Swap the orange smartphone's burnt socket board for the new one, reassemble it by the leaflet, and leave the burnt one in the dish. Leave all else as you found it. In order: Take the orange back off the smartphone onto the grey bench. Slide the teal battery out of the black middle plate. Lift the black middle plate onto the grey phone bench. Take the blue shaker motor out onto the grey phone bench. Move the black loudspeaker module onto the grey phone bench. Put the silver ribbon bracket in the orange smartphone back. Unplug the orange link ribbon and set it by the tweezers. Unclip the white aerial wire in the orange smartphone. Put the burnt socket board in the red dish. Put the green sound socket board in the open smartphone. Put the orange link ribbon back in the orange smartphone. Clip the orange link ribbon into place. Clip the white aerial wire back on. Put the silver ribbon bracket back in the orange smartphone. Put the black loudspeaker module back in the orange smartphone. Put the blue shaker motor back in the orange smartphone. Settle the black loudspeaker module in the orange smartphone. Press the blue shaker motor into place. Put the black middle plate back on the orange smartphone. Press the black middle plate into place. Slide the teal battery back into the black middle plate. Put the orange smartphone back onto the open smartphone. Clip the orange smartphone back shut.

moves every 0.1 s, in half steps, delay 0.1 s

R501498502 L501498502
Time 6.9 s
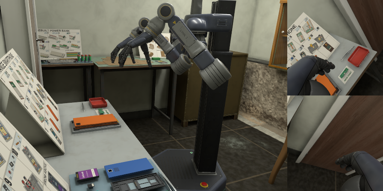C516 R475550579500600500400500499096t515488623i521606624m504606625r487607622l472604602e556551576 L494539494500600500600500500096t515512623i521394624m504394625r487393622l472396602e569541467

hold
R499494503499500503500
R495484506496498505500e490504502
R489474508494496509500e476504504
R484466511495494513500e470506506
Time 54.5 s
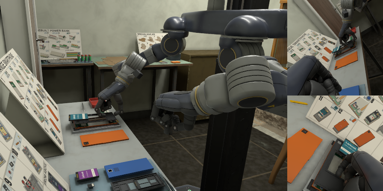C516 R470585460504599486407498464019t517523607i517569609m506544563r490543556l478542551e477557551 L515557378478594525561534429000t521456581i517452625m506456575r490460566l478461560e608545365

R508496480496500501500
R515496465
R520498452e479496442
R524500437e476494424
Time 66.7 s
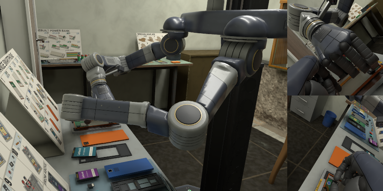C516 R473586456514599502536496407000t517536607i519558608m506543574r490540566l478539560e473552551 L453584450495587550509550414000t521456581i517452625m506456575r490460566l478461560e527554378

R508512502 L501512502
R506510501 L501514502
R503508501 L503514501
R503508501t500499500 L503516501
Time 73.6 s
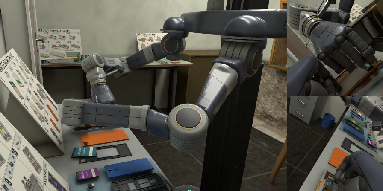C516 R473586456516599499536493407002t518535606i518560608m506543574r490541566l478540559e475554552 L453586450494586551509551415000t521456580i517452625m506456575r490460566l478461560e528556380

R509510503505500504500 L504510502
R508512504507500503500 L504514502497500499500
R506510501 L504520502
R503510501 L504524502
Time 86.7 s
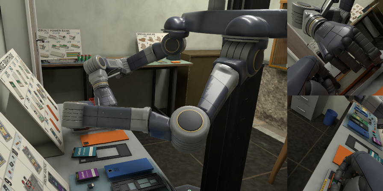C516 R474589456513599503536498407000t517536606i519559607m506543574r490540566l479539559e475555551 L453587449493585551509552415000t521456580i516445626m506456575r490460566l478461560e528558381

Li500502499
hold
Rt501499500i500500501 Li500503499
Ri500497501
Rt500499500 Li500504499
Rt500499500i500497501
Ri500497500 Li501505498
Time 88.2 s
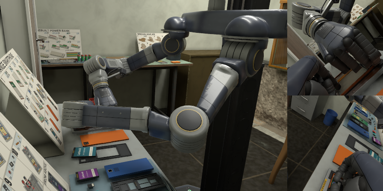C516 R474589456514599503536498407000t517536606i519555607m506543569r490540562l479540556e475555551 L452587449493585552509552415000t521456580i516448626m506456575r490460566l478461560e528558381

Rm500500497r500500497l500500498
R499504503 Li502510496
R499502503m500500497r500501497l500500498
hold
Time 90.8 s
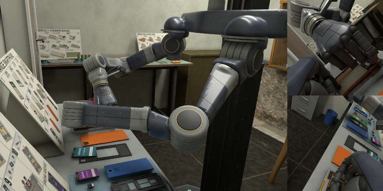C516 R474587457514599503536498407000t518536606i519554608m506545562r490543556l478542551e474554550 L452587449493585552509552415000t521456580i517449625m506456575r490460566l478461560e528558381

R501494502m500500502r500500501l500499501 L507522503e497496499
R500494500t499502499i500498499m500499503r500499502l501499502 L506518501
R502494499m500499503r500499503 L507512500i501508496
R502496499m500499503l501499502 L507508500i501507497
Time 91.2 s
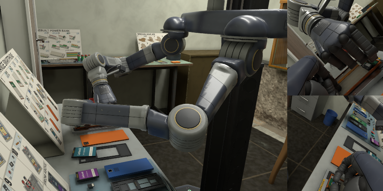C516 R474586457514599503536498407000t518536606i519554607m506545563r490543556l478541551e474553551 L452586450494586551509551414000t521456580i517452625m506456575r490460566l478461560e527557380

R502494499r500499502 L506502498
R503494501m500500502l500500502 L507492495i501506497
R503494501 L509482492
R503496501 L513466486
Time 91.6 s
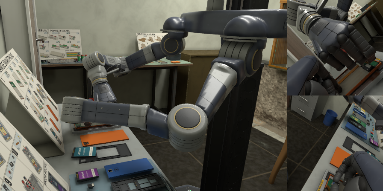C516 R474585457514599503536498407000t517536606i519554608m506544567r490542559l479540554e474553550 L453586450495587549509550414000t521457580i518455623m506456575r490460566l478461560e528556380

R503496501 L518456480500498500500i500499500e513484476
R503494501 L533458463499492498500i500498501e536488460
R503494498 L550466446496486498500e562498452
R507496485 L561474433496484498500e579504452
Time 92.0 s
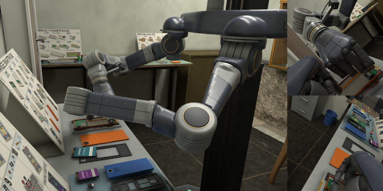C516 R474584457514599503536498407000t517536606i519554608m506544567r490541560l478541555e474552550 L457577444494587548512549413000t521457581i518457623m506456575r490460566l478461560e532554374

R511498473 L566478430496482498500i499498501e587504457
R515498458 L565480428496482498500i499498501e589502463
R517498444e480488453 L565480428494482499500e589500470
R521502432e479488442 L566480427495482496500i500498501e588498476
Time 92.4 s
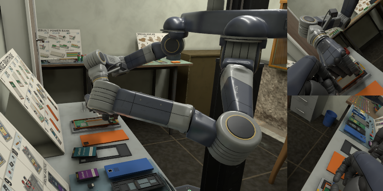C516 R476583451514599503536498407000t517536606i519554608m506544567r490541560l478541555e471551546 L470572429488589544524546414000t521456580i518454624m506456575r490460566l478461560e552555364

R525508431e484494438 L567478429495484496500e586496484
R519522450 L566478430495484496500e584494491
R509532474 L566478430496482498500e584492495
R504530492498500501500 L564480431494482499500e580492500
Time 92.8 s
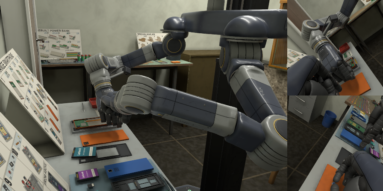C516 R480586437514599504536499407000t517536606i519554608m506544567r490541560l478541555e468550534 L485567412484591539537542417000t521456580i518453624m506456575r490460566l478461560e572554360

R502522499 L564480431493484497500e576490504
R501514502 L565478428495484496500e572488509
R501510502 L565478428495482496500e570488513
L564478431495482496500e566488515
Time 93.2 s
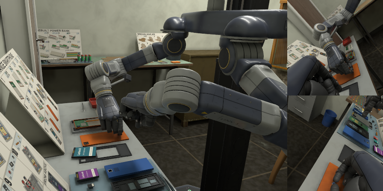C516 R480591436514599503536498407000t517536606i519554608m506544567r490541560l478541555e469552533 L499563396480592533549538421000t521456580i518453624m506456575r490460566l478461560e590552361

L563480432496482498500e559484515
L554482441496486498500
L544486455496490498500
L525492476496494498500
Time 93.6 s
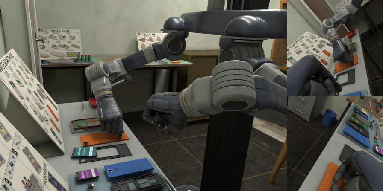C516 R480592436513599503536498407000t517536606i519554608m506544567r490541560l478541555e469553533 L512559381478594527559535428000t521456580i518453624m506456575r490460566l478461560e604550365

hold
hold
L499498503500500500500
hold
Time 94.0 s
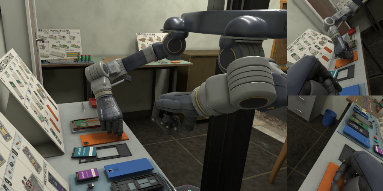C516 R480592436513599503536498407000t517536606i519554608m506544567r490541560l478541555e469553533 L515558377478594525562534429000t521456580i518453624m506456575r490460566l478461560e606549366

hold
R502498503 L501500504
R503498505 L500500507
hold
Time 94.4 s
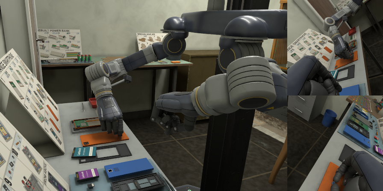C516 R480591436513599503536498407000t517536606i519554608m506544567r490541560l478541555e469553533 L515558377478594525562534429000t521456580i518453624m506456575r490460566l478461560e606549366

hold
hold
Rt501501500
Rt500501500i500499500
Rt500499500i500501500
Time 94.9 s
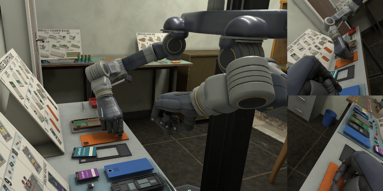C516 R481591436513599503536498407000t517536606i519554608m506544567r490541560l478541555e469553533 L515558378478594525562534429000t521456580i518453624m506456575r490460566l478461560e606549366

Rt500497500i500503500
Rt500496500i500504500
Rt500499500i499505500m500500502r500500502l500500502
Rr500500503
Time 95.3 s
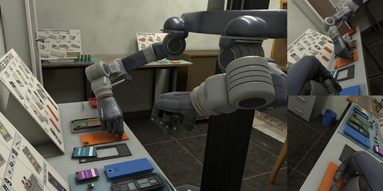C516 R481591436513599503536498407002t517534606i519557608m506544568r490541560l478541555e469553533 L515558378478594525562534429000t521456580i518453624m506456575r490460566l478461560e606549366

Rt500501500m500500505r500500503
Rm500499504l500500502
R501496502r500500502
R501492502m500500502r500500502
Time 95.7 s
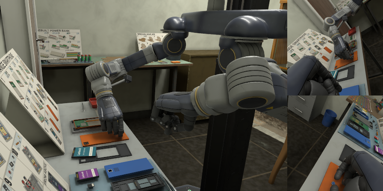C516 R481591436513599503536498407003t517534606i518560608m506543572r490541563l478541557e469553533 L515558378478594525562534429000t521456580i518453624m506456575r490460566l478461560e606549366

R502484503l500499501
R500476507500504500500r500499502
R493472515500514500500
R490476521502528499500m500500501l501499501
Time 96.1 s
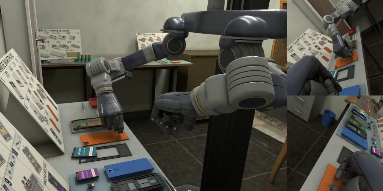C516 R480587437514599503533498406003t517534606i518560608m506543574r490541565l478540559e469551534 L515558378478594525562534429000t521456580i518453624m506456575r490460566l478461560e606549366

R492484523502546499500
R492492523502558499500e509496545
R493496525503562498500
R491496526503564498500
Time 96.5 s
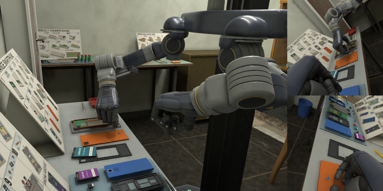C516 R478585441515599499497500400003t517534606i518560608m507543574r490540566l479539560e470551542 L515558378478594525562534429000t521456580i518453624m506456575r490460566l478461560e606549366

R491498528502564499500
R489500530503562501500
R489498530503562498500
R489498527503564498500e503508498
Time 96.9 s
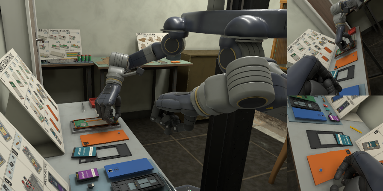C516 R476584447514599494452502413003t517534606i518560608m507543574r490540566l479539560e473552549 L515558378478594525562534429000t521456580i518453624m506456575r490460566l478461560e606549366

R491500526503564498500e499508488
R493502525503562498500e497510478
R493500522504562499500
R494502519503554501500
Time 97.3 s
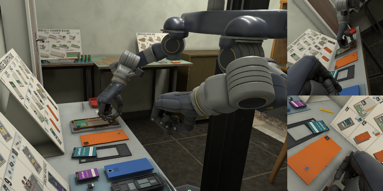C516 R473585452512599490416505445003t517534606i518560608m507543574r490540566l479539560e474555547 L515558378478594525562534429000t521456580i518453624m506456575r490460566l478461560e606549366

R494506516502532499500
R496508515502512499500
R497504509500504500500
R501500504
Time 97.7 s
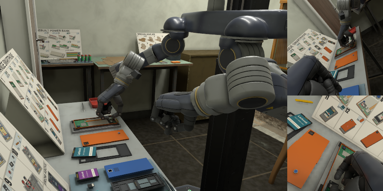C516 R472586455510599489407505464003t517534606i518560608m507543574r490540566l479539560e474557544 L515558378478594525562534429000t521456580i518453624m506456575r490460566l478461560e606549366

hold
hold
R501506502t500498500i500501500
R499512503
R499514503i500501500
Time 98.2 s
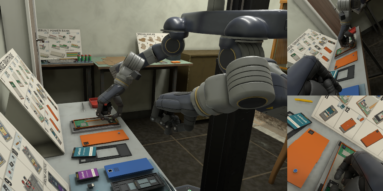C516 R472587455510599489407505464004t517533606i518561608m507543574r490540566l479539560e474558544 L515558378478594525562534429000t521456580i518453624m506456575r490460566l478461560e606549366

R499512503501500502500
R501508502
R501504502
R501502502
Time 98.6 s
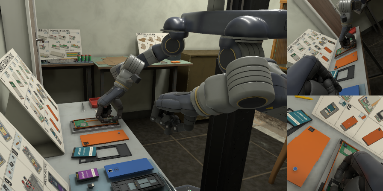C516 R472589455509599489407505464005t517532606i518561608m506543574r490540566l479539560e475559545 L515558378478594525562534429000t521456580i518453624m506456575r490460566l478461560e606549366

hold
hold
Rt500505500i500495500
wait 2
Rt500500499i500498499
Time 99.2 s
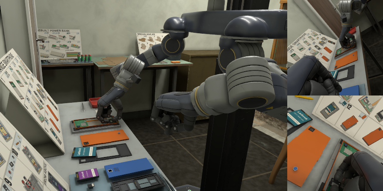C516 R472589455509599489407505464003t517534607i518560609m507543574r490540566l479539560e475559545 L515558378478594525562534429000t521456580i518453624m506456575r490460566l478461560e606549366

Rt501502498i501497498m500500497r500500497l500500498
hold
Rt501504498i501496498m500500497r500500497l501500497
R502496503m500500497r500500497
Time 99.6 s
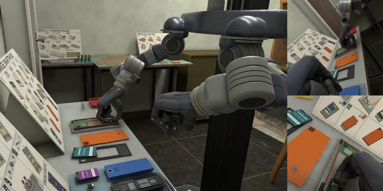C516 R471589455509599489407505464003t517533606i518559608m507543572r490540564l479539558e475559545 L515558378478594525562534429000t521456580i518453624m506456575r490460566l478461560e606549366

R502494503m500500497r500500497l501501497
R501490502
R501488502m500500497r500501498
R501488502l500501499e493488497
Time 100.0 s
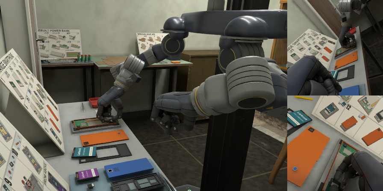C516 R472588455509599489407505464003t518533606i519559608m507543569r490540561l479540555e475559545 L515558378478594525562534429000t521456580i518453624m506456575r490460566l478461560e606549366

R501490502
Rm500501499r499501499
hold
hold
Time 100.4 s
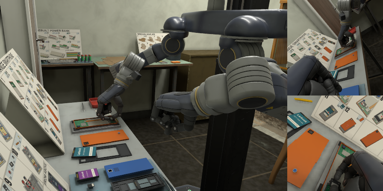C516 R472586455509599489407505464003t518533606i519559608m507544566r490541560l479541554e474557544 L515558378478594525562534429000t521456580i518453624m506456575r490460566l478461560e606549366

R499488498
R496478491
R491478472
R484484455498500501500
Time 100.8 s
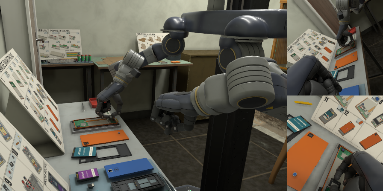C516 R471583453509599489407505464003t518533606i519559608m507544566r490541559l479541554e473556542 L515558378478594525562534429000t521456580i518453624m506456575r490460566l478461560e606549366

R477492438498502504500
R471498427498502504500e483482434
R472508425498502504500e487484436
R474516431e494492446
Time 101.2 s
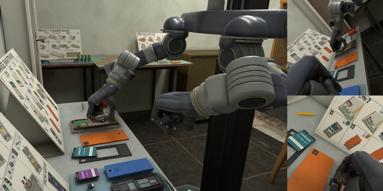C516 R465582439507599488406503465003t518533606i519559608m507544566r490541559l479541554e469553530 L515558378478594525562534429000t521456580i518453624m506456575r490460566l478461560e606549366

R482526454497500502500
R491532480
R498528497
R501520502
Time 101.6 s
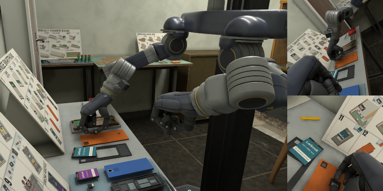C516 R462588430506599488406502465003t518533606i519559608m507544566r490541559l479541554e469553522 L515558378478594525562534429000t521456580i518453624m506456575r490460566l478461560e606549366

R502512503
R499508503
R499504503
hold
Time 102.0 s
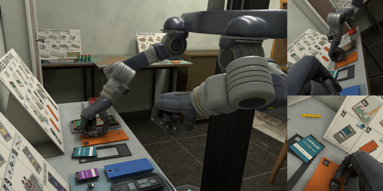C516 R461591430506599487406501465003t518533606i519559608m507544566r490541559l479541554e470555522 L515558378478594525562534429000t521456580i518453624m506456575r490460566l478461560e606549366

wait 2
Rt500503499i500497499
Rt500501500i500499500
Rt500499500i500501500
Rt500497500i500502500
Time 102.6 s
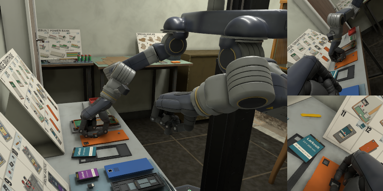C516 R461591430506599487406501465003t518533607i518559608m507544566r490541559l479541554e470555523 L515558378478594525562534429000t521456580i518453624m506456575r490460566l478461560e606549366

Rt500496501i500504499
Rt500496500i499506500m500499503r500500502l500500502
Ri499504500m500499505r500499504
Rm500500506r500499505
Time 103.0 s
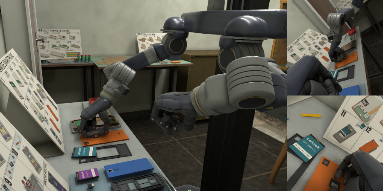C516 R461591430506599487406501465009t518530607i518563608m507544567r490541560l479541554e470555523 L515558378478594525562534429000t521456580i518453624m506456575r490460566l478461560e606549366

Rm500500505r500499504l500500502
R501498502r500500502
R501494502r500500502l500500502
R502486503
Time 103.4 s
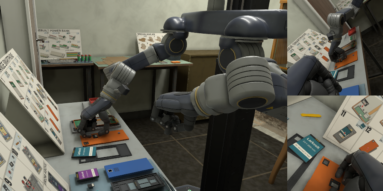C516 R461591430506599487406501465010t518529606i517565608m507543573r490540565l478541557e470555523 L515558378478594525562534429000t521456580i518453624m506456575r490460566l478461560e606549366

R502478506500498500500l500499501
R503472515500488500500
R504470524500476500500e492484537
R506478533500458500500l501499501e495484559
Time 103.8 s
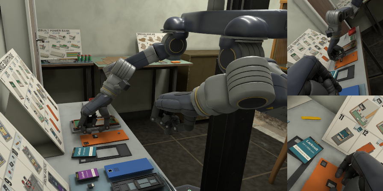C516 R462587431507599488408501462010t518529606i517565608m507543574r490540566l478540558e469554524 L515558378478594525562534429000t521456580i518453624m506456575r490460566l478461560e606549366

R506490537500444500500m500500501e503492574
R507496541500438500500e509496576
R509498545500436500500e513494574
R509498545500436500500e513490564
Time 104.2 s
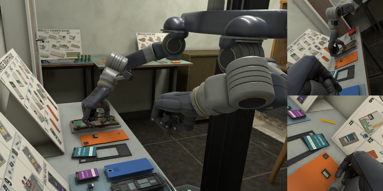C516 R463584439511599491429501430010t518529606i517565608m507543574r490540566l479539559e470551539 L515558378478594525562534429000t521456580i518453624m506456575r490460566l478461560e606549366

R508498546500436500500
R508500546500436500500
R509500545500436500500
R509498545500434500500
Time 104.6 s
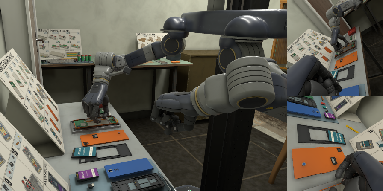C516 R465584449513599497470502405010t518529606i517565608m507543574r490540566l479539559e473550551 L515558378478594525562534429000t521456580i518453624m506456575r490460566l478461560e606549366

R508498543500434500500
R509500538500436500500
R508504533500440500500e491490487
R507508527500460500500
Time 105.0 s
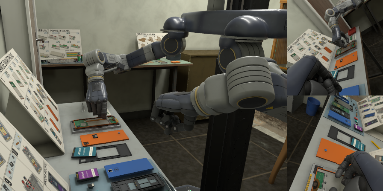C516 R467584458513599504518501402010t518529606i517565608m507543574r490540566l479539559e473550553 L515558378478594525562534429000t521456580i518453624m506456575r490460566l478461560e606549366

R505510518
R505506511
R502502506
hold
